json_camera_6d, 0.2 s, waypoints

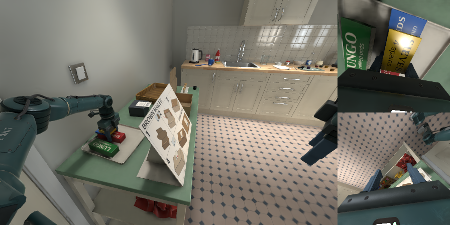R 342 89 314, -9 79 60, -79 31 -53, 70. L -306 127 732, 0 86 51, 29 -49 82, 49. Base. Camera 508, 0 -86 -51
{"right": {"position": [0.342, 0.089, 0.314], "rotation": [0.611, 0.525, -0.593, -0.786, 0.314, -0.532], "gripper": 0.070}, "left": {"position": [-0.306, 0.127, 0.732], "rotation": [-0.956, -0.153, 0.250, 0.293, -0.487, 0.823], "gripper": 0.049}, "base": [0.000, 0.000, 0.000]}

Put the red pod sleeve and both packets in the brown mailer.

{"right": {"position": [0.343, 0.088, 0.315], "rotation": [0.610, 0.525, -0.593, -0.787, 0.314, -0.532], "gripper": 0.070}, "left": {"position": [-0.303, 0.091, 0.708], "rotation": [-0.958, -0.149, 0.245, 0.287, -0.490, 0.823], "gripper": 0.041}, "base": [0.000, 0.000, -0.001]}
